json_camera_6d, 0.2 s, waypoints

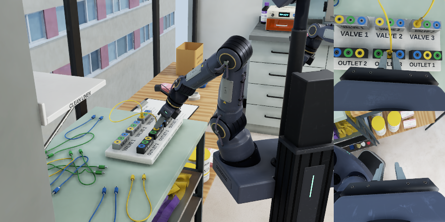R 591 -173 1822, -32 78 54, 50 -35 79, 30. L -36 57 1638, -49 70 53, 37 -38 85, 12. Base. Camera 788, -1 -92 -40
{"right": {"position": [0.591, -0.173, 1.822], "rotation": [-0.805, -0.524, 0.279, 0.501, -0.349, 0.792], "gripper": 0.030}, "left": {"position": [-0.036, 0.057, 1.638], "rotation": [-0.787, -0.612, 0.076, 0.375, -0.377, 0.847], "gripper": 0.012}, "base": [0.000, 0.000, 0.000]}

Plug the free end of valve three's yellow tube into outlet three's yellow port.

{"right": {"position": [0.591, -0.172, 1.822], "rotation": [-0.805, -0.523, 0.279, 0.501, -0.349, 0.792], "gripper": 0.030}, "left": {"position": [-0.036, 0.057, 1.637], "rotation": [-0.786, -0.613, 0.080, 0.374, -0.369, 0.851], "gripper": 0.027}, "base": [0.000, 0.000, 0.000]}
